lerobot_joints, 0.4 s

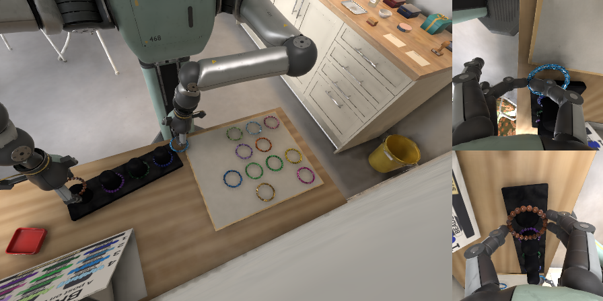R joints 128 69 -131 115 -81 9 -57, 434 -413 109, -2 -1 -100, -99 -15 3, 66, tips 0 -42 145, 23 38 147, 0 41 147, -23 79 145. L joints 89 9 -100 119 -66 -5 20, 323 -82 33, -9 -24 -97, 99 3 -10, 1, tips 0 12 129, 23 -78 145, 0 -7 131, -23 -78 145. Torso joints 736. Base. Camera 780 -141 713, -42 28 -86, 40 91 9
{"right_j1.pos": 128.0, "right_j2.pos": 69.2, "right_j3.pos": -131.4, "right_j4.pos": 114.9, "right_j5.pos": -81.3, "right_j6.pos": 9.5, "right_j7.pos": -57.2, "right_grip.pos": 52, "right_thumb_x.pos": 0.0, "right_thumb_y.pos": -42.2, "right_thumb_z.pos": 144.7, "right_index_x.pos": 23.0, "right_index_y.pos": 37.8, "right_index_z.pos": 146.6, "right_middle_x.pos": 0.0, "right_middle_y.pos": 41.1, "right_middle_z.pos": 146.5, "right_ring_x.pos": -23.0, "right_ring_y.pos": 78.9, "right_ring_z.pos": 144.9, "left_j1.pos": 89.3, "left_j2.pos": 9.4, "left_j3.pos": -100.4, "left_j4.pos": 118.6, "left_j5.pos": -66.3, "left_j6.pos": -5.2, "left_j7.pos": 20.0, "left_grip.pos": 1, "left_thumb_x.pos": 0.0, "left_thumb_y.pos": 11.9, "left_thumb_z.pos": 129.0, "left_index_x.pos": 23.0, "left_index_y.pos": -77.8, "left_index_z.pos": 145.0, "left_middle_x.pos": 0.0, "left_middle_y.pos": -7.1, "left_middle_z.pos": 130.7, "left_ring_x.pos": -23.0, "left_ring_y.pos": -77.9, "left_ring_z.pos": 145.3, "t1.pos": 736.2, "forward.pos": 0.0, "left.pos": 0.0, "turn_left.pos": 0.0}

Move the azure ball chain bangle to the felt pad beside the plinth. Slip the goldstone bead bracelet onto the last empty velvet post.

{"right_j1.pos": 123.8, "right_j2.pos": 69.4, "right_j3.pos": -132.2, "right_j4.pos": 114.3, "right_j5.pos": -77.6, "right_j6.pos": 6.4, "right_j7.pos": -57.5, "right_grip.pos": 40, "right_thumb_x.pos": 0.0, "right_thumb_y.pos": -27.4, "right_thumb_z.pos": 142.9, "right_index_x.pos": 23.0, "right_index_y.pos": 27.0, "right_index_z.pos": 145.4, "right_middle_x.pos": 0.0, "right_middle_y.pos": 29.2, "right_middle_z.pos": 145.6, "right_ring_x.pos": -23.0, "right_ring_y.pos": 78.6, "right_ring_z.pos": 145.1, "left_j1.pos": 87.3, "left_j2.pos": 8.6, "left_j3.pos": -102.2, "left_j4.pos": 116.8, "left_j5.pos": -65.3, "left_j6.pos": -7.2, "left_j7.pos": 18.3, "left_grip.pos": 2, "left_thumb_x.pos": 0.0, "left_thumb_y.pos": 12.7, "left_thumb_z.pos": 128.8, "left_index_x.pos": 23.0, "left_index_y.pos": -78.4, "left_index_z.pos": 144.8, "left_middle_x.pos": 0.0, "left_middle_y.pos": -8.2, "left_middle_z.pos": 130.9, "left_ring_x.pos": -23.0, "left_ring_y.pos": -78.2, "left_ring_z.pos": 145.0, "t1.pos": 736.1, "forward.pos": 0.0, "left.pos": -0.1, "turn_left.pos": 0.0}
